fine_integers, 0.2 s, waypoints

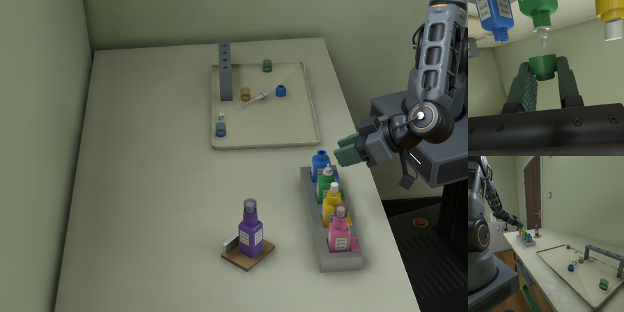R 441 243 159, 65 -54 -53, 64 77 1, 27. Base. Camera 1086 1373 1082, -27 -76 -58, -93 36 -3
44123,24338,15883,7431,20286,-3909,2685,0,0,0

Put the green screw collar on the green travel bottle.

45619,23225,15650,7430,20280,-3904,40,22,1,-2
